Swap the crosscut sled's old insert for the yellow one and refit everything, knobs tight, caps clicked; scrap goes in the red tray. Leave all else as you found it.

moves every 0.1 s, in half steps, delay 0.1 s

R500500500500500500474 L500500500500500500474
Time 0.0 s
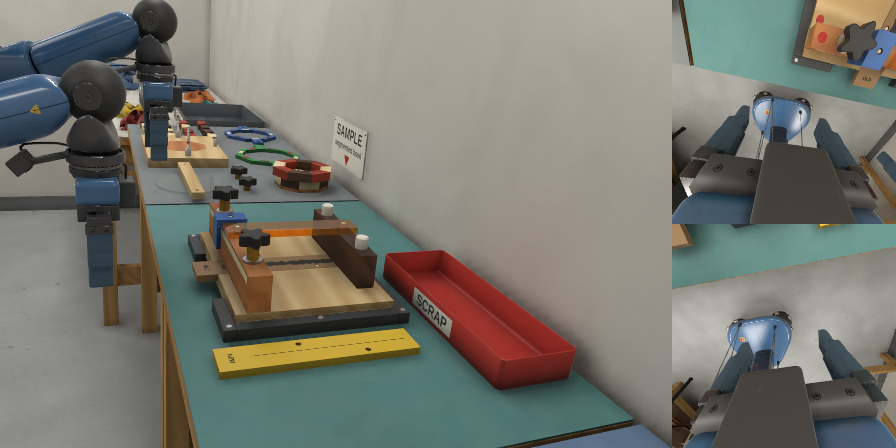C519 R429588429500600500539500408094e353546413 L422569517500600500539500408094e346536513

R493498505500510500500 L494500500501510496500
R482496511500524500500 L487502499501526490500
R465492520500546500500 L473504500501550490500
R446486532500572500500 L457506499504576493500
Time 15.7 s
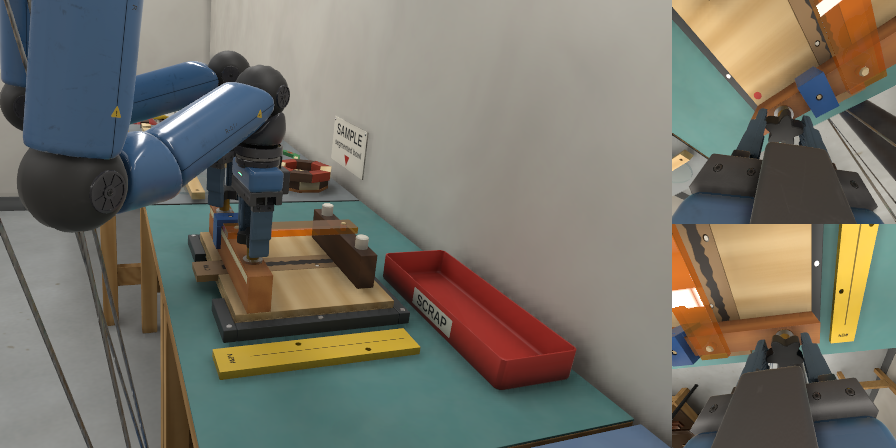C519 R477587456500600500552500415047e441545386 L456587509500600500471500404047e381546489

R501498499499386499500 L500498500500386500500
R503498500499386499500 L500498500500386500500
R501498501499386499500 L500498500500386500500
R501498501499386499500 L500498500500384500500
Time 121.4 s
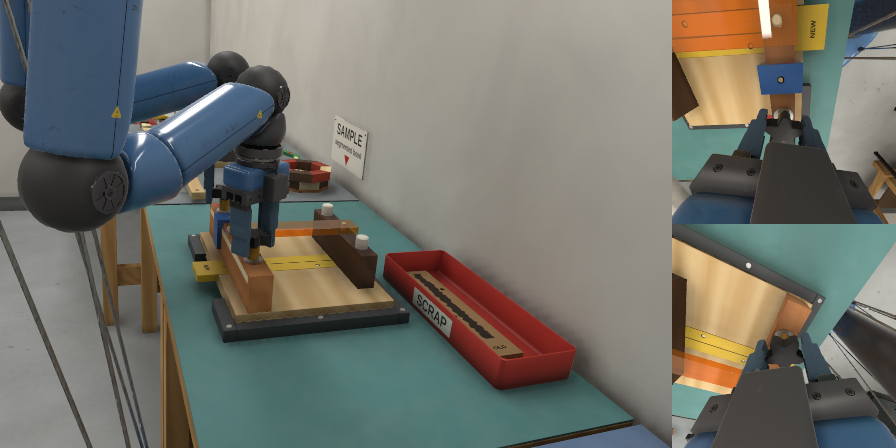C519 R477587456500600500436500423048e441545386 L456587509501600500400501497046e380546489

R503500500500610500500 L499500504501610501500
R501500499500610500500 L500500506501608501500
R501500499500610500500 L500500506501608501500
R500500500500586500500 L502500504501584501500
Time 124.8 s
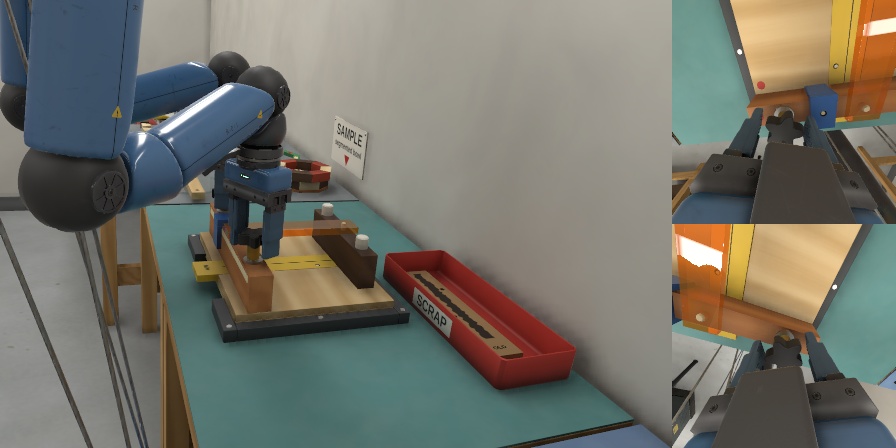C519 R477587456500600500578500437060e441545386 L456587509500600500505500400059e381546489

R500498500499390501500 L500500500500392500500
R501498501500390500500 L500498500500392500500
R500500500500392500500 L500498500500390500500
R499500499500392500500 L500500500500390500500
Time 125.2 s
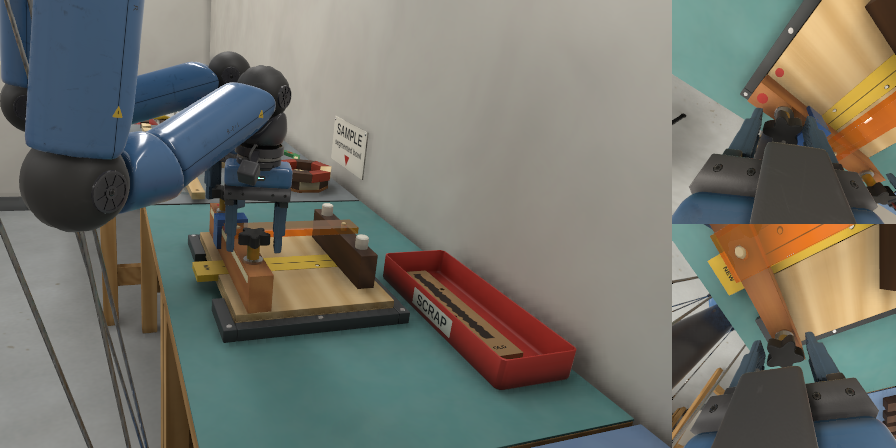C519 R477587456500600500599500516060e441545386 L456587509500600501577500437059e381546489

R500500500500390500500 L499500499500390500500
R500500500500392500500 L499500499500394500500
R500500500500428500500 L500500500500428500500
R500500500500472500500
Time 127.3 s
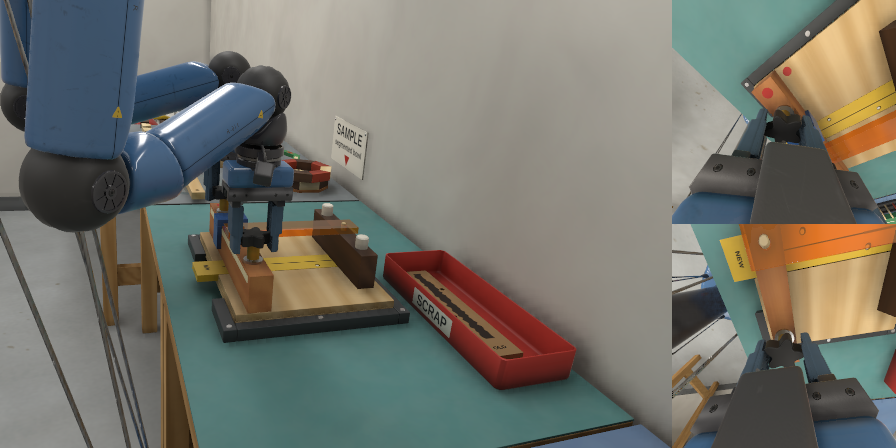C519 R477587455500600499596500527047e441545386 L456587509499600501585501447047e381546490

R500500503501608499500 L501500501499608499500
R501500501501610499500 L501500501499610499500
R501500501501610499500 L501500501497610500500
R501500501500610497500 L501500501497608500500
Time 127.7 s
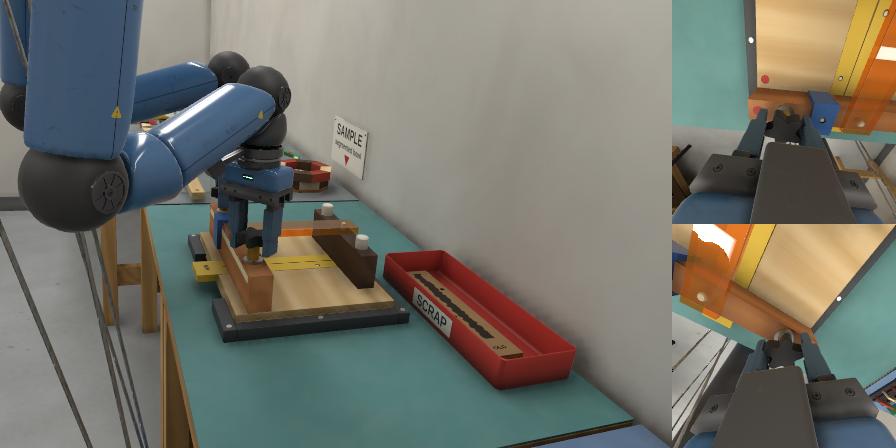C519 R477587455500600500585500447047e441545386 L456587509500600501517501402047e381546489

R501500501499610499500 L503500500499610501500
R501500501499608499500 L501500499499610501500
R501500501499608499500 L500500500499610501500
R501500501499610499500 L500500500499608501500
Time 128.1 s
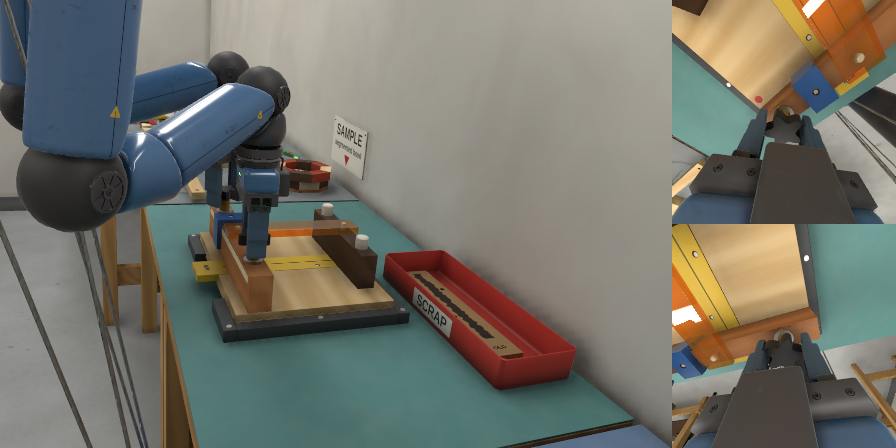C519 R477587455500600500517500402047e441545386 L456587509500600501438501421047e380546489

R501500501500610500500 L500500500499608501500
R501500501500608500500 L500500500499610501500
R501500501499610499500 L500500500500610503500
R503500500500610500500 L500500500500608503500
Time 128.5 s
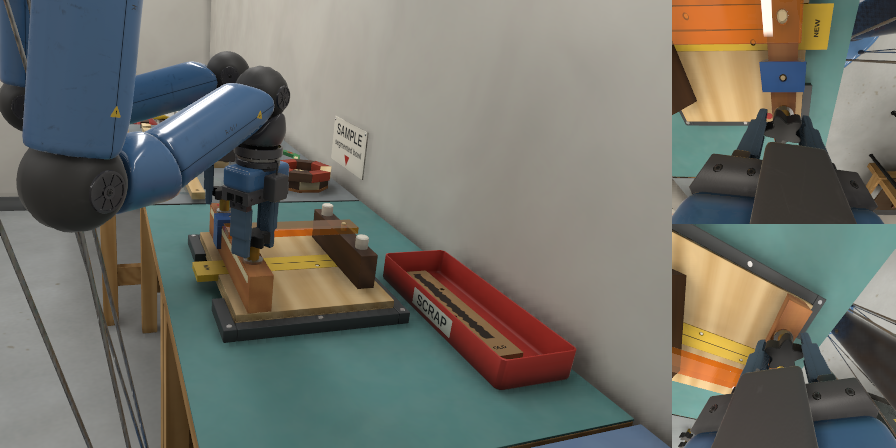C519 R477587456500600500447500415047e441545386 L456587509501600501402501482047e380546489

R503500500500608500500 L500500500500610503500
R503500500500608500500 L500500500500610503500
R503500500500608500500 L499500501501606501500
R503500500500574500500 L499500501501572501500
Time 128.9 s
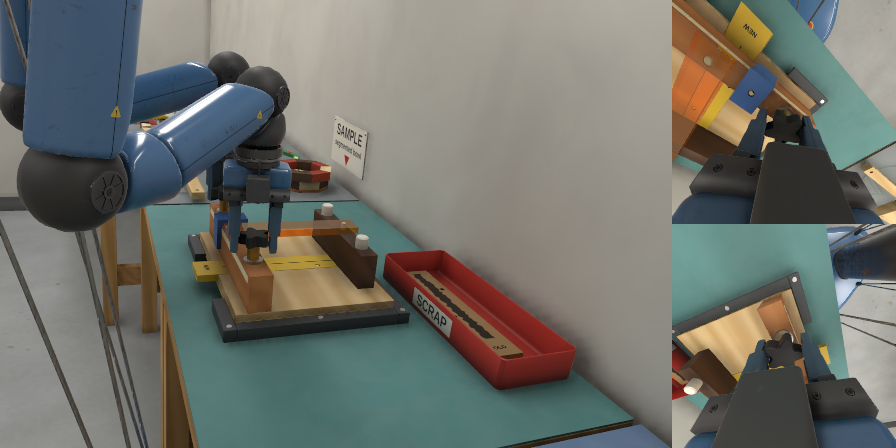C519 R477587456500600500400500492047e441545386 L456587509501600500428501569047e381546489

R503500500500528500500 L499500501501528501500
hold
hold
R500500500
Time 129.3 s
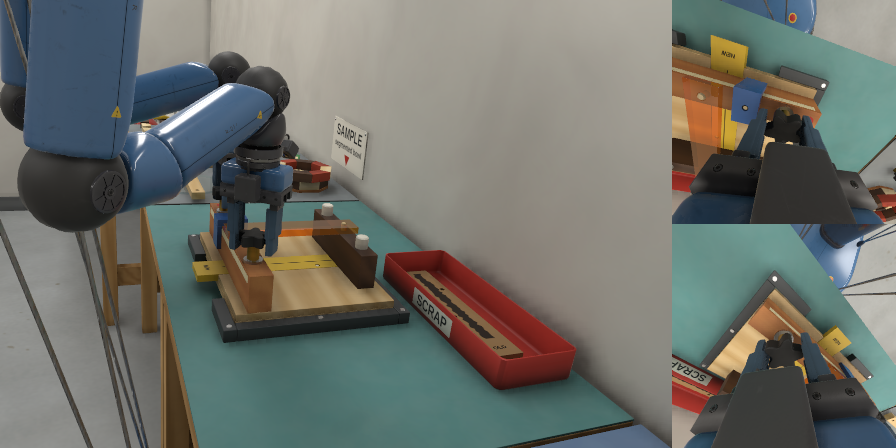C519 R477587456500600500403500525047e441545386 L456587509500600499454501589047e381546489

hold
hold
hold
R500500500500500500512 L499500501501500501512
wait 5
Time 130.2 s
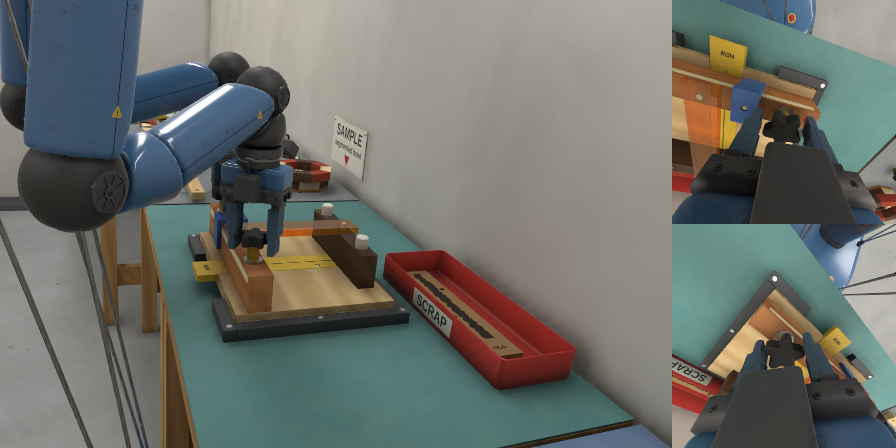C519 R477587456500600500403500525059e441545386 L456587509500600500454500589059e381546489

R500500500500488500500 L501500499500488500500
R500500500500448500500 L500500500500448500500
R501500499500410500500 L500500500500410500500
R501500499500394500500 L500500500500394500500
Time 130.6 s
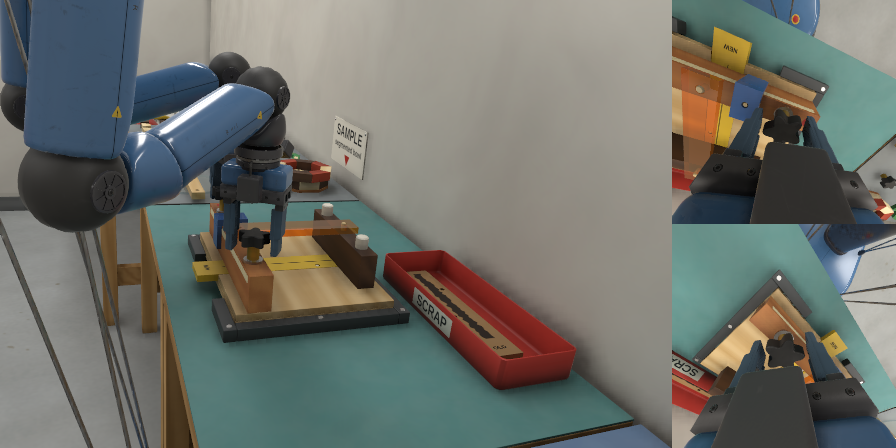C519 R477587456500600500400500508059e441545386 L456587509500600500439500579059e381546489

R500500500500392500500 L500500500500392500500
R499498501500390500500 L500500500501390501500
R500498500500390500500 L500498500501390501500
R500500500500392500500 L500498500500392500500
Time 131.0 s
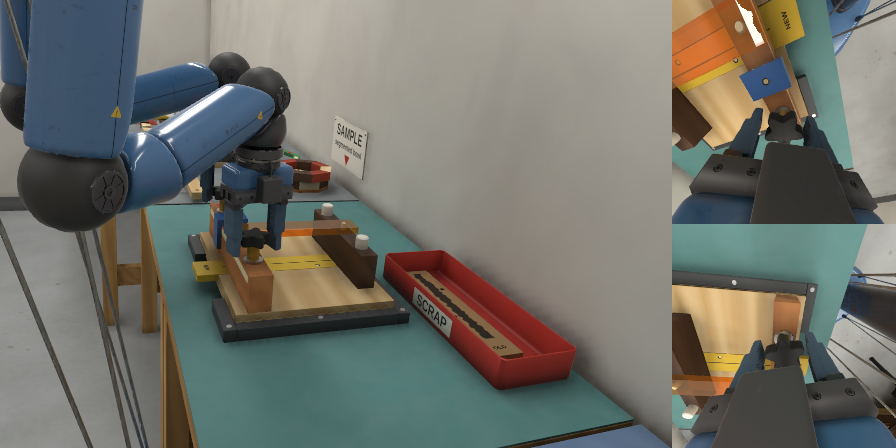C519 R477587456500600500427500432059e441545386 L456588509500600500400500509059e381546489

R500500500500392500500 L500500500500392500500
R500500500500390500500 L500500500500390500500
R500500500500390500500 L500500500501390499500
R500500500499392499500 L500500500500390500500
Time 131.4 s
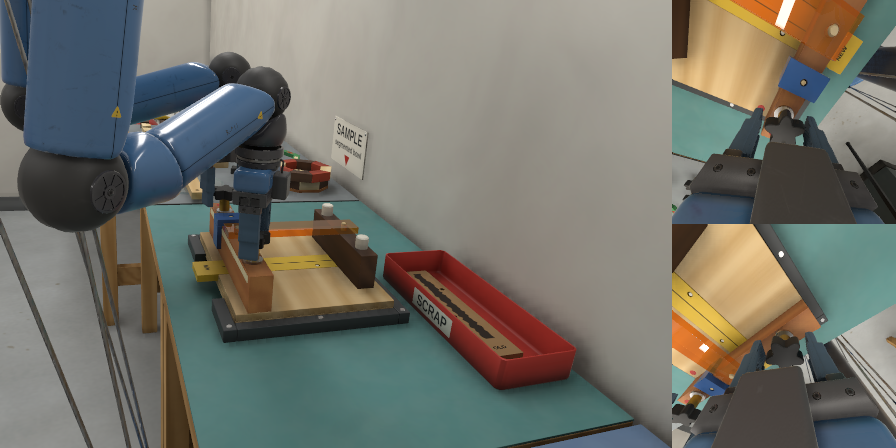C519 R477587456500600500501500400059e441545386 L456587509500600500427500432059e381546489

R500498500499390499500 L499500499500390500500
R500498500500390500500 L500500500500392500500
R500500500500390500500 L500498500500392500500
R500500500500392500500 L500498500500390500500
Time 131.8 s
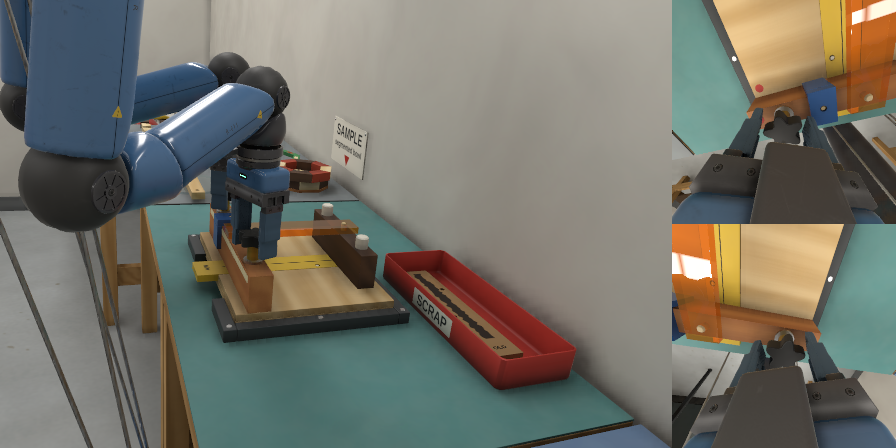C519 R477587456500600500575500434059e441545386 L456588509500600500501500400059e381546489

R500500500499392501500 L500500500500390500500
R500500500500390500500 L500500500500390500500
R500500500500390500500 L500500500500392500500
R500500500500392500500 L500500500500392500500
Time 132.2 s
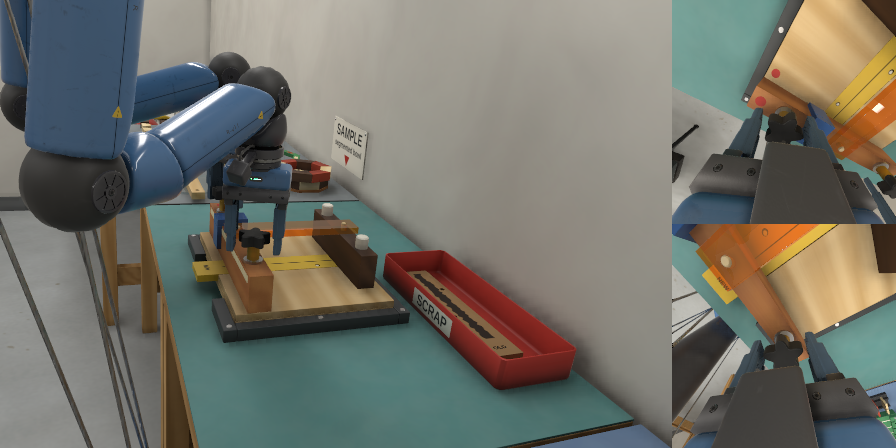C519 R477587456500600500600500501059e441545386 L456588509500600500568500427059e381546489

R500500500500392500500 L500500500500390500500
R499500499500390500500 L500498500500390500500
R499498499500400500500 L500498500500402500500
R500498500500442500500 L500500500500442500500
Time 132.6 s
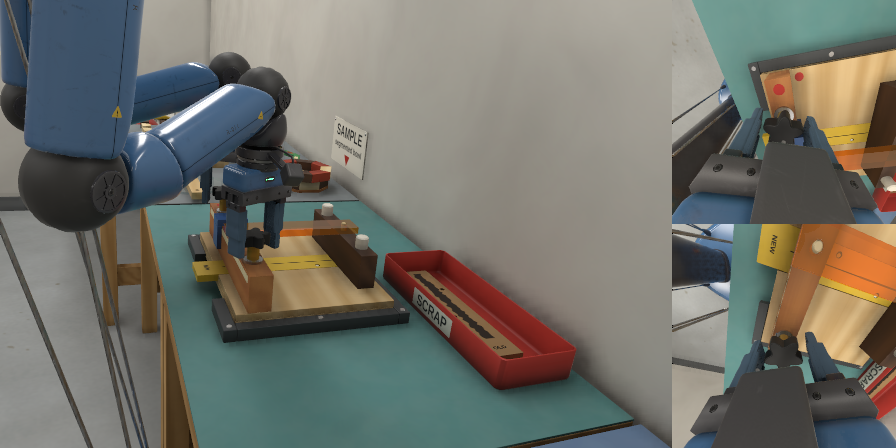C519 R477588456500600500566500575059e441545386 L456588509500600500600500501059e381546489

hold
hold
R500500500500500500475 L499500499500500500475
hold
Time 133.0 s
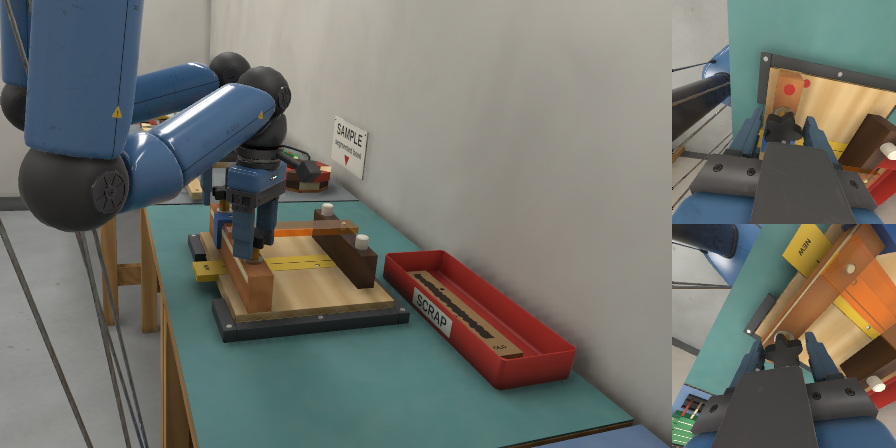C519 R477587456500600500535500594059e441545386 L456588509500600500593500537059e381546489

hold
hold
hold
hold
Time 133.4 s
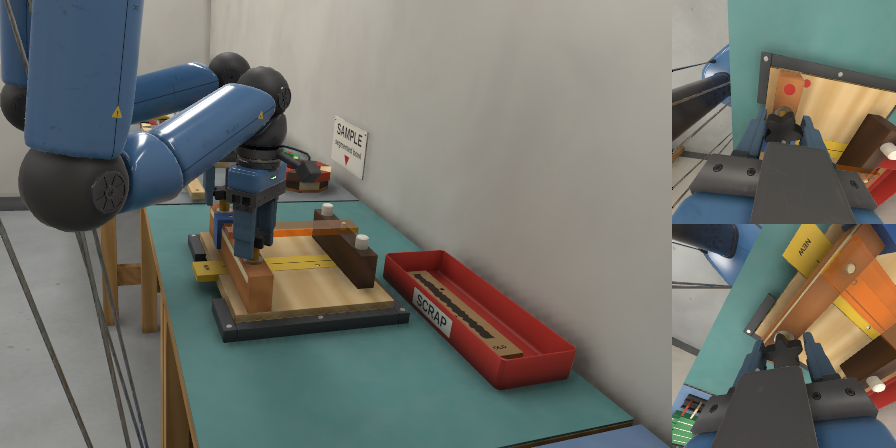C519 R477587456500600500535500594049e441545386 L456588509500600500593500537048e381546489

L500498500500502500500
R500500500500528500500 L500498500500530500500
R500500500500574500500 L500498500500574500500
R500500500500602500500 L500500500500600500500
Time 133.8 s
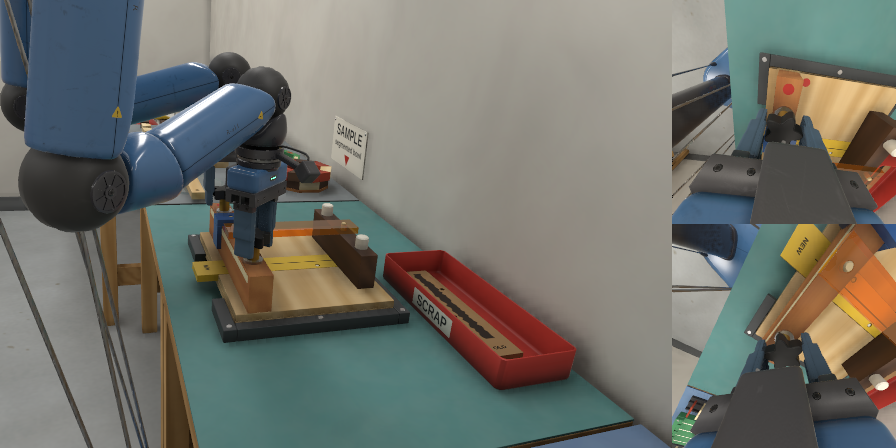C519 R477587456500600500543500590048e441545386 L456588509500600500596500528047e381546489

R500500500500608500500 L500500500500608500500
R500500500499608499500 L500500500500610500500
R501500501499610499500 L499500501500610500500
R500500503500610500500 L499500501500608500500
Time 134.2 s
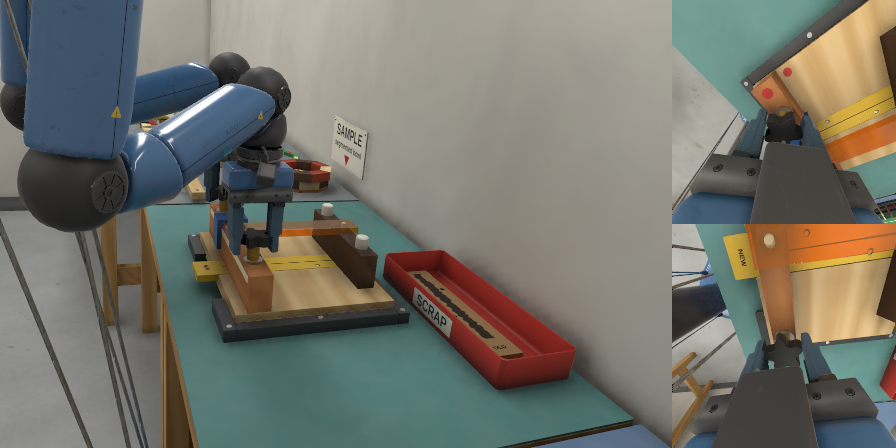C519 R477587455500600500595500532048e441545386 L456588509500600500587500451047e381546489

R500500503501610499500 L499500501500610500500
R501500501501610499500 L499500501500610500500
R501500501500610500500 L499500501500610500500
R501500501499608499500 L499500501500608500500
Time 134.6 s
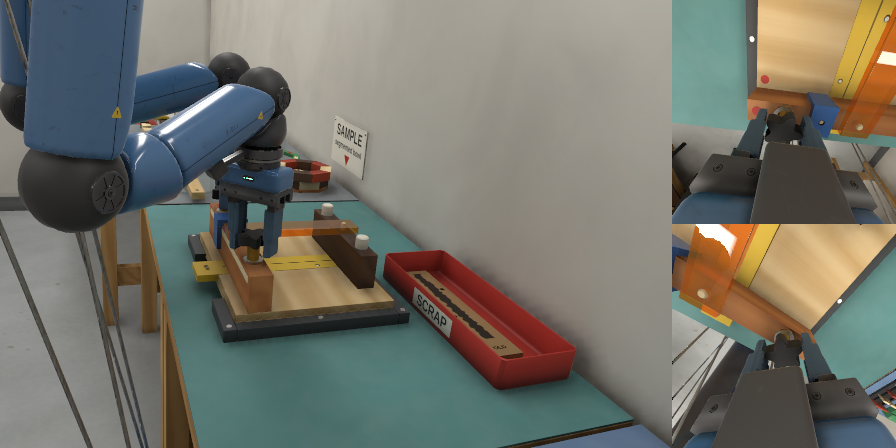C519 R477588455500600500587500450048e441545386 L456588509500600501521501402047e381546489

R501500501499610499500 L500500503499608501500
R501500501499610499500 L500500503499610501500
R501500501499610499500 L500500503500610500500
R501500501499610499500 L500500503499610501500
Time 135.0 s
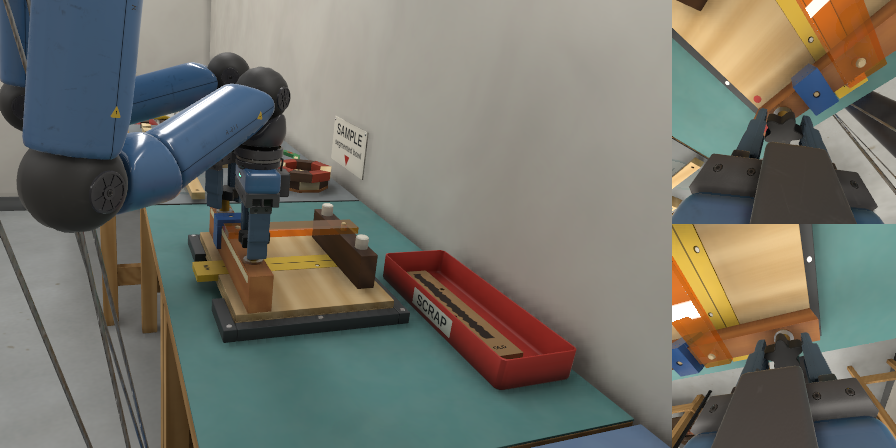C519 R477588455500600500522500402048e441545386 L456588509500600500442501419047e380546489

R501500501499608499500 L500500503499608501500
R501500501499608499500 L500500503500610500500
R501500501500610500500 L500500503500610500500
R501500501500610500500 L501500501501610501500
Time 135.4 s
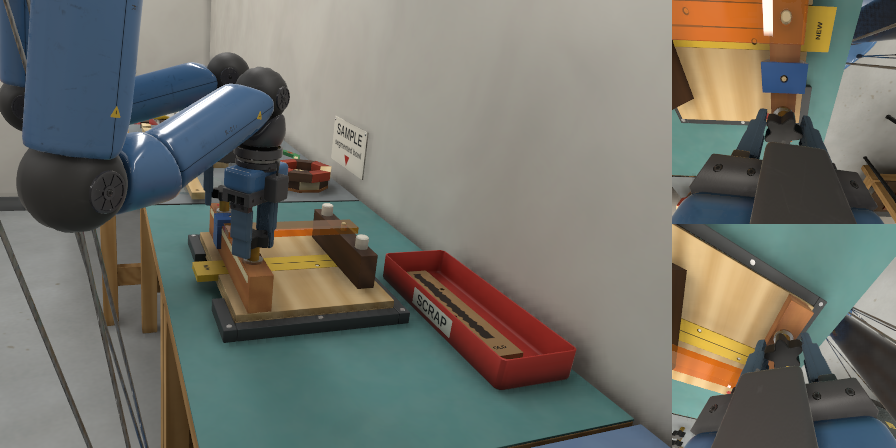C519 R477588456500600500442500418048e441545386 L456588509500600500401500489047e380546489

R501500501500610500500 L501500501501608501500
R501500501500610500500 L501500501500610500500
R501500501500610500500 L501500501500610500500
R501500501500582500500 L501500501500584500500
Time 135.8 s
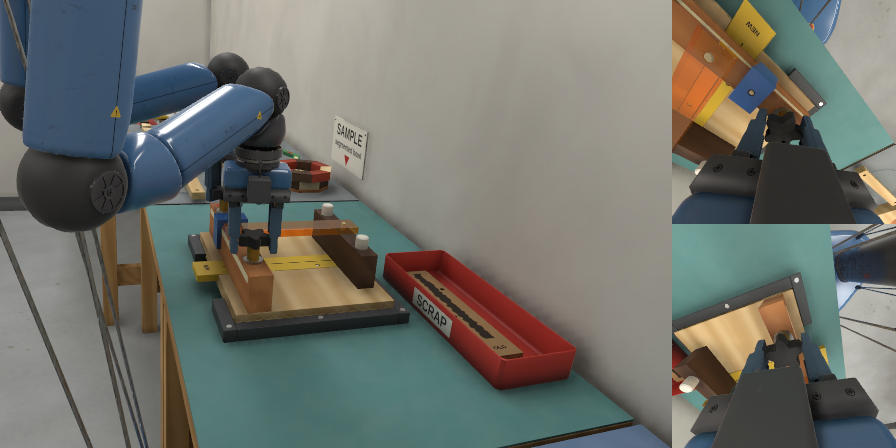C519 R477588456500600500401500487048e441545386 L456588509500600500424500565047e380546489

R500500500499540501500 L506500503500540500500
hold
L504500501500506500500
hold
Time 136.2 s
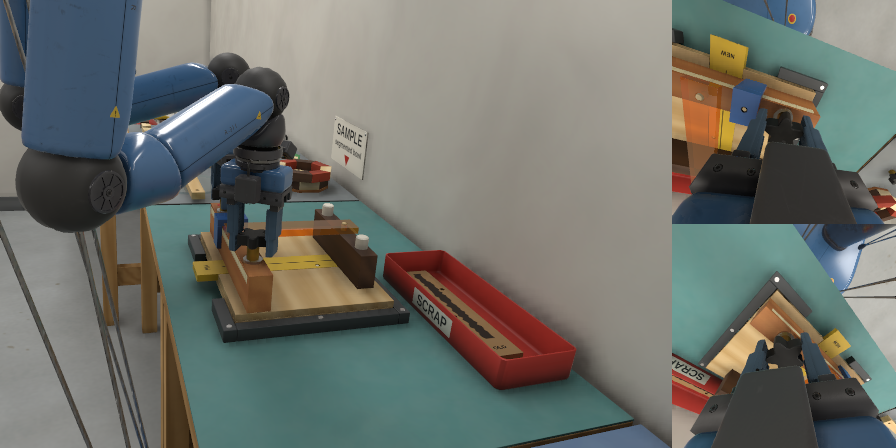C519 R477588455501600500402501522047e441545386 L456588509500600500452500588047e381546489

hold
R501500501500500500500 L501500501500500500500
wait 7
R501500501500500500523 L500500500500500500523
hold
hold
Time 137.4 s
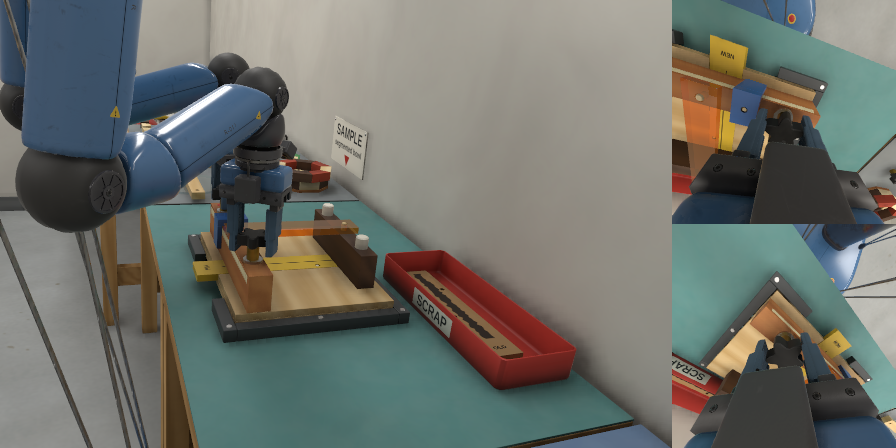C519 R477588455501600500403501523047e441545386 L456588509500600500452500588047e381546489

hold
hold
R499500499
hold
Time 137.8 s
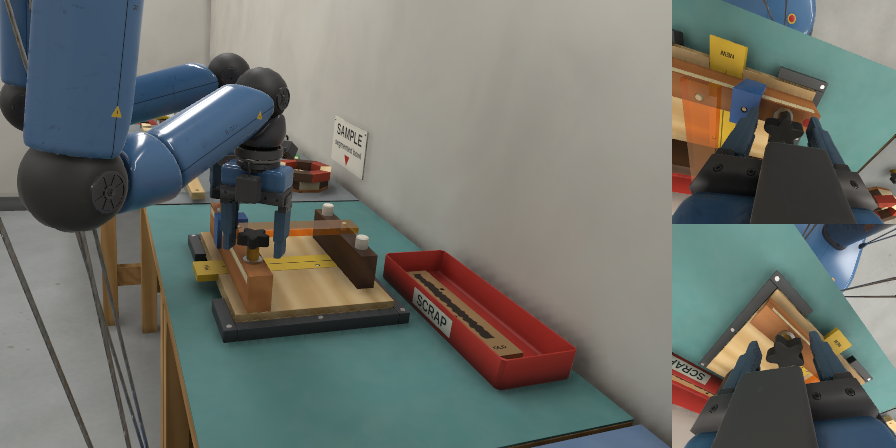C519 R477588455501600500403501523070e441545386 L456588509499600500452500588070e380546489

R500490500500504500500 L500490500500502500500
R500476503 L501476501
R503456497504502498500 L500456506501500493500
R508438488510500495500 L495440512505498486500
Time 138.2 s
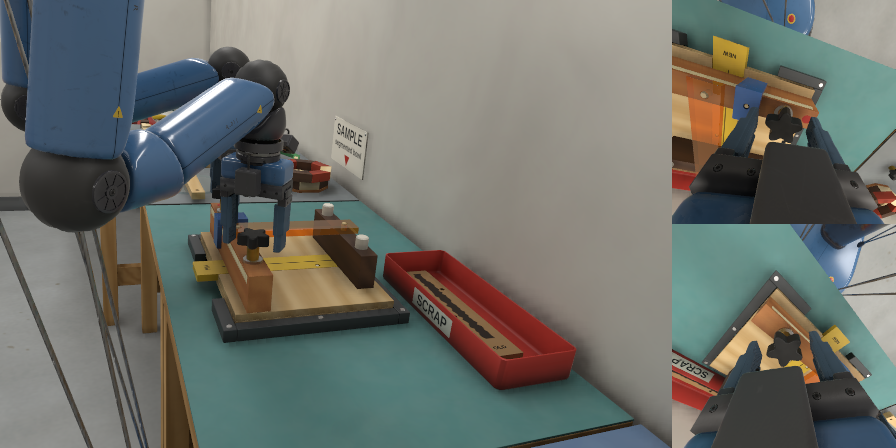C519 R477584456501600500403501524070e441545386 L456584510500600500453500588070e381546490

R516442468511500494500 L481442526506484484500
R523456442510500493500 L462454544504466487500
R528468428505500491500 L451466556502456489500
R531476425501500493500 L450474560504454490500
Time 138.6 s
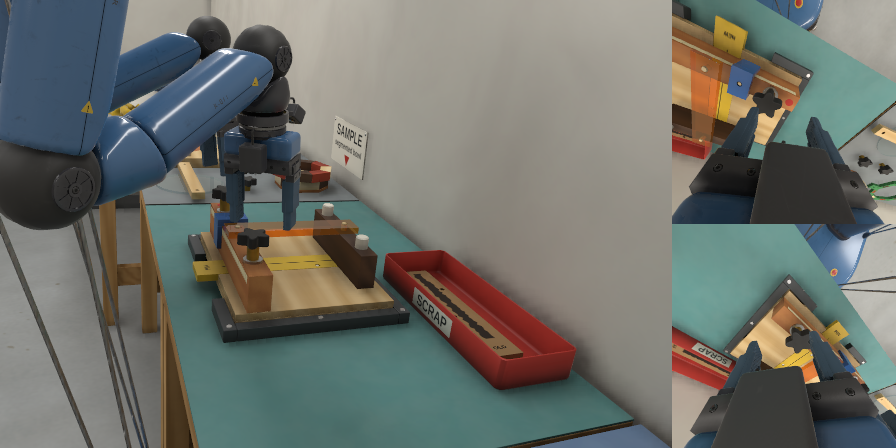C519 R481573448505600508403503525070e436543382 L452573516510599504442503581070e377545487

R527482438500500494500 L460482550504464493500
R519488458500500494500 L473490535503476497500
R512496478 L487496520501486499500
hold
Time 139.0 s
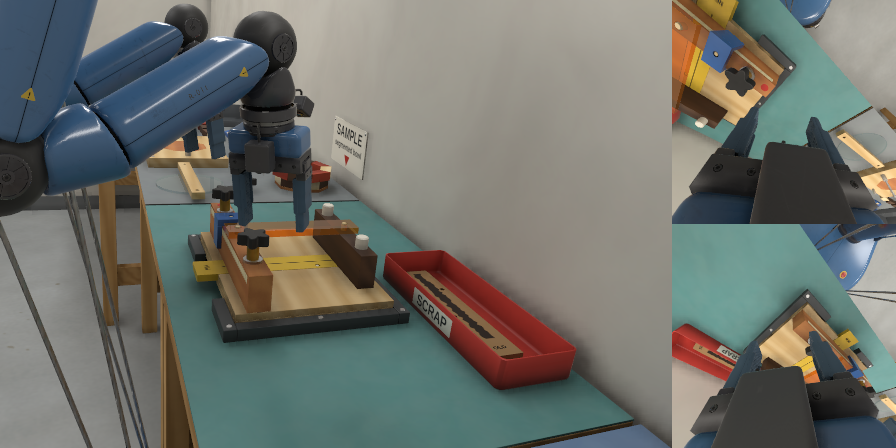C519 R486569435510599509403507525070e425540380 L443569527514599509422506562070e374544481

R501500499
hold
hold
hold
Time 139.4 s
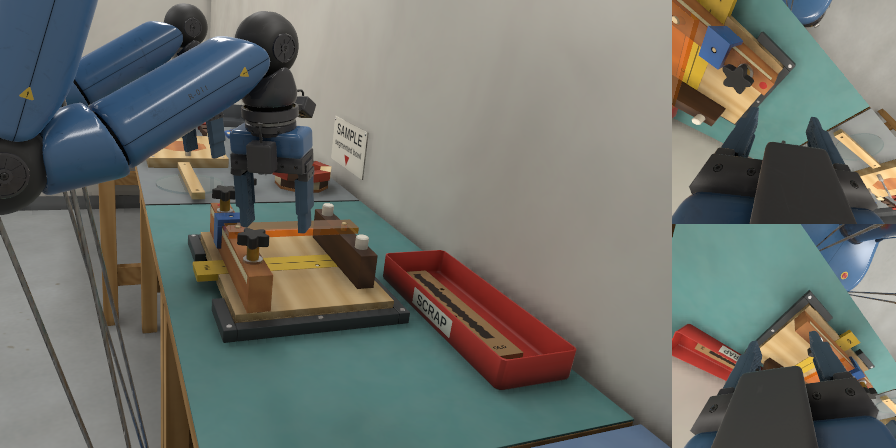C519 R487569434510599509403508525070e425540380 L443569527514598510421506561070e373544481

hold
hold
hold
hold
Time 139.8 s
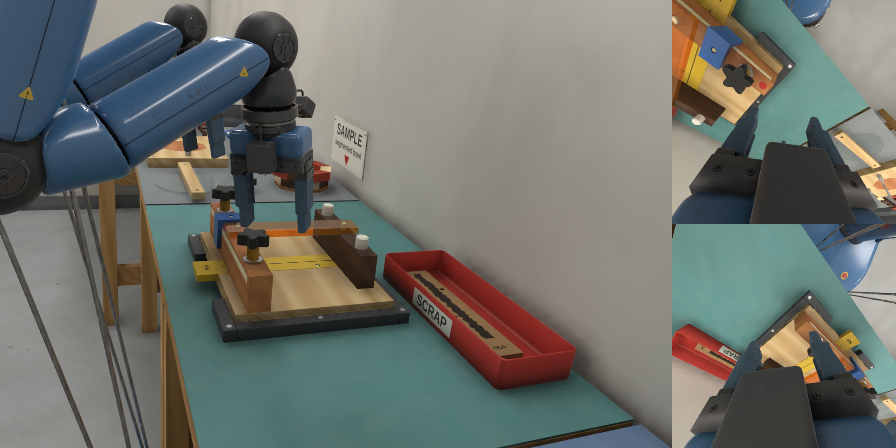C519 R487569434510599508403508525070e425540380 L443569527514598510421505561070e373544481

hold
hold
hold
hold
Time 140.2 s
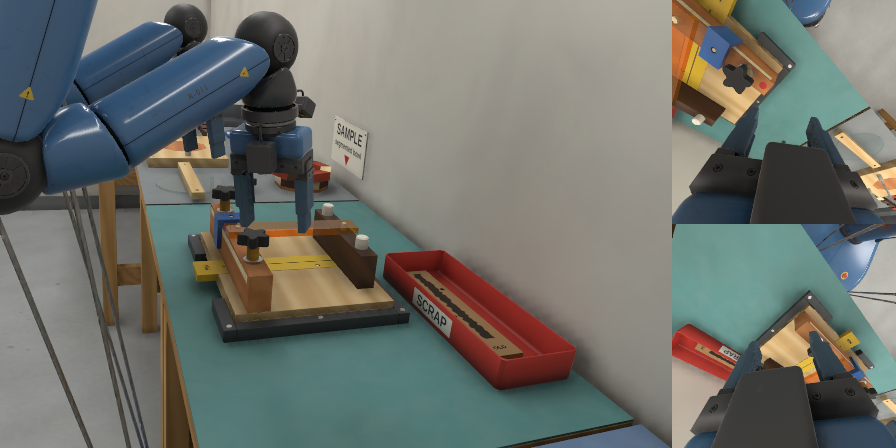C519 R487569434510599508403508525070e425540380 L443569527514598510421505561070e373544481

done
